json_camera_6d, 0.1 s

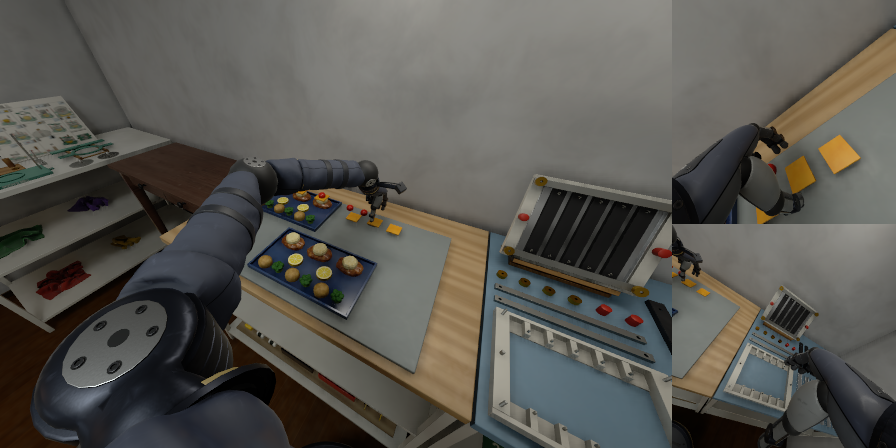R 301 128 144, 0 77 63, 65 -48 58, 96, tips 15 -12 123, 21 106 124, 4 106 125, -13 107 122, -28 104 102. L 146 -42 827, 0 77 63, -50 55 -67, 67, tips 15 -6 124, 24 -88 125, 6 -88 125, -10 -40 66, -22 -39 59. Base. Camera 560, 0 -77 -63
{"right": {"position": [0.301, 0.128, 0.144], "rotation": [-0.757, -0.414, 0.505, 0.653, -0.481, 0.585], "gripper": 0.096, "thumb": [0.015, -0.012, 0.123], "index": [0.021, 0.106, 0.124], "middle": [0.004, 0.106, 0.125], "ring": [-0.013, 0.107, 0.122], "little": [-0.028, 0.104, 0.102]}, "left": {"position": [0.146, -0.042, 0.827], "rotation": [0.866, 0.317, -0.386, -0.500, 0.548, -0.671], "gripper": 0.067, "thumb": [0.015, -0.006, 0.124], "index": [0.024, -0.088, 0.125], "middle": [0.006, -0.088, 0.125], "ring": [-0.010, -0.040, 0.066], "little": [-0.022, -0.039, 0.059]}, "base": [0.000, 0.000, 0.000]}

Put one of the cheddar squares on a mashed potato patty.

{"right": {"position": [0.301, 0.128, 0.144], "rotation": [-0.757, -0.414, 0.505, 0.653, -0.481, 0.585], "gripper": 0.096, "thumb": [0.015, -0.012, 0.123], "index": [0.021, 0.106, 0.124], "middle": [0.004, 0.106, 0.125], "ring": [-0.013, 0.107, 0.122], "little": [-0.028, 0.104, 0.102]}, "left": {"position": [0.146, -0.042, 0.827], "rotation": [0.868, 0.317, -0.383, -0.497, 0.553, -0.669], "gripper": 0.067, "thumb": [0.015, -0.006, 0.124], "index": [0.024, -0.088, 0.125], "middle": [0.006, -0.088, 0.125], "ring": [-0.010, -0.040, 0.066], "little": [-0.022, -0.040, 0.059]}, "base": [0.000, 0.000, 0.000]}
